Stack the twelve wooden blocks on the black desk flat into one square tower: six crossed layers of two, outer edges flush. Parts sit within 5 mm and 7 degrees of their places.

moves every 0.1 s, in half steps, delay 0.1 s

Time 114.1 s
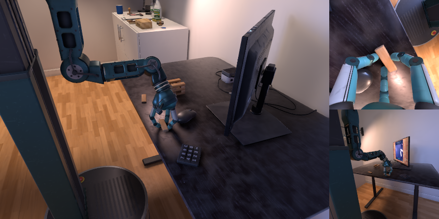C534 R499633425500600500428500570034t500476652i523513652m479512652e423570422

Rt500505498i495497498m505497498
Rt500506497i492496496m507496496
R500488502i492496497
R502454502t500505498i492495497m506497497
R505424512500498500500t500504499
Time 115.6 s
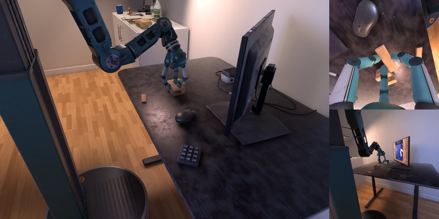C534 R511606467500600500423500564026t500481651i523513652m484509650e447567437

R531500606
R531502606500496500500
R531506604500494500500
R526514591
R518524567502496500500
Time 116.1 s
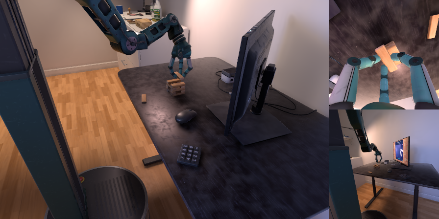C534 R520608495500600499420500560026t500481651i523513652m485509650e460557456

R510522539
R505512516
hold
hold
hold
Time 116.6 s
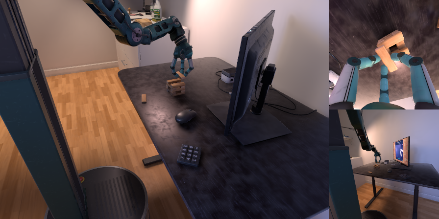C534 R522611503500600500419500559026t500481651i523513652m485509650e464551464

R500516500
R500530500
R500530500
R500522500
R500512500502500498500
